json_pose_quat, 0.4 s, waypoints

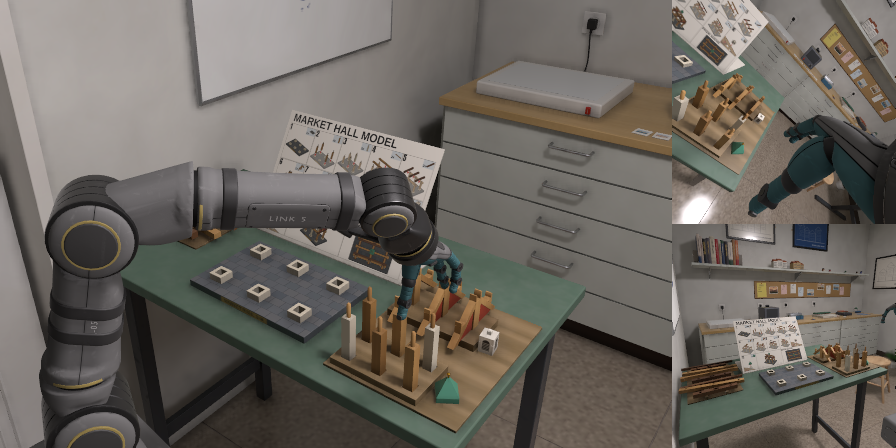R 473 -177 272, 0 0 -100, 100 0 0, 81, tips 13 -10 103, 18 89 104, 3 90 105. Base. Camera -148 -641 803, 61 63 -48, 72 -70 0
{"arm": {"position": [0.473, -0.177, 0.272], "rotation": [0.000, 0.707, 0.707, 0.000], "gripper": 0.081, "thumb": [0.013, -0.010, 0.103], "index": [0.018, 0.089, 0.104], "middle": [0.003, 0.090, 0.105]}, "base": [0.000, 0.000, 0.000]}

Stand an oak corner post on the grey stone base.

{"arm": {"position": [0.471, -0.179, 0.272], "rotation": [0.000, 0.707, 0.707, 0.001]}, "base": [0.006, 0.009, 0.015]}
